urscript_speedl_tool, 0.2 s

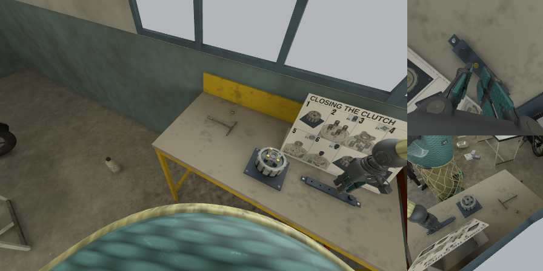R 561 666 287, 0 100 -1, -100 0 1, 20. Base. Camera 729, 0 77 63, 100 0 0

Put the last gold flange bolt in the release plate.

speedl(in_tool([0.001, -0.007, 0.010, 0.00, 0.00, 0.00]), a=5)
rq_move(209)
set_base([0.000, 0.000, 0.00])
